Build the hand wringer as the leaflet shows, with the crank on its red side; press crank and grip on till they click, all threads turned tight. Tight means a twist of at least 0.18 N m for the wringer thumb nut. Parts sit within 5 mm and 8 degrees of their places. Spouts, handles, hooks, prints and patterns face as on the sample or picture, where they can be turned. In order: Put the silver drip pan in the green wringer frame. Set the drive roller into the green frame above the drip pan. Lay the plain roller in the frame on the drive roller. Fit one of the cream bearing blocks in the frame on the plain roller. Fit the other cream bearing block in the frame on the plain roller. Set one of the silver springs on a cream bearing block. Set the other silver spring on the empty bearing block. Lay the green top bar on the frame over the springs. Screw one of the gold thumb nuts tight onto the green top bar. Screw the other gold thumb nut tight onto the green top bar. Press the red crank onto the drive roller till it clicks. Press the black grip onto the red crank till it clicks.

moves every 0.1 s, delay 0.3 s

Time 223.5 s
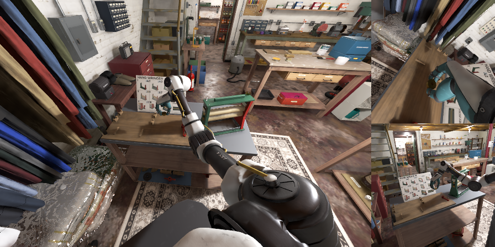C545 R471621391499600499401499517021t514528624i524564625m506565625r490543556l478542551e522600321 E465543

R548473510500502500500
R550476508500502499500t502516496
R551478506501503499500
R552479504t502517495
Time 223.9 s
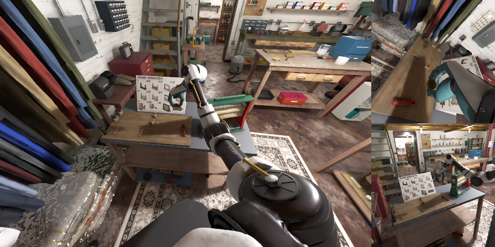C545 R491608397498600498402498521021t514528624i524564625m506565625r490543556l478542551e536594326 E465543

R552481501
R550484499500501499500
R546487498500502499500
R535492497t502518495
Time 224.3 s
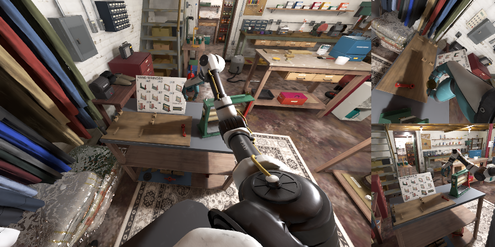C545 R511599401499600499403499524022t514527624i523564625m506564625r490543556l478542551e551587329 E465543

R524495497501501499500
R512497498
hold
hold
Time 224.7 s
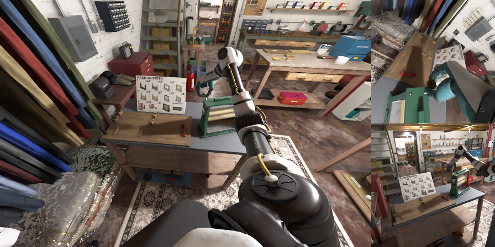C545 R529593401499600500403500526022t514528624i523564625m506564625r490543556l478542551e564582328 E465543

hold
hold
hold
hold
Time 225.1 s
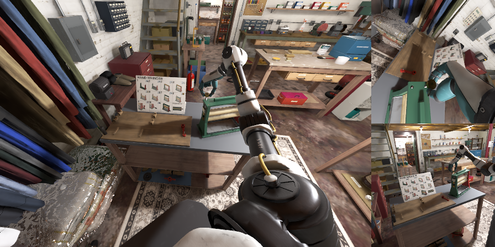C545 R532593401500600500403500526022t514528624i523564625m506564625r490543556l478542551e566581327 E465543

R499504498
R499508498
R500511498
R500510498
R500509498
R500508498500503500500
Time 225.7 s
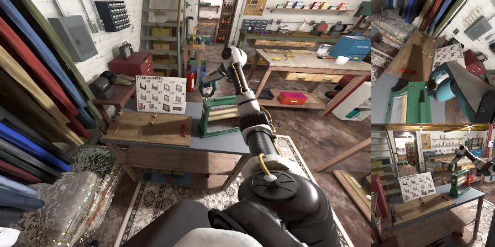C545 R532593401500600500403500526022t514528624i523564625m506564625r490543556l478542551e566581327 E465543

R500506498500520500500
R500503497500538500500
R500502497500548500500
R499502497500551500500
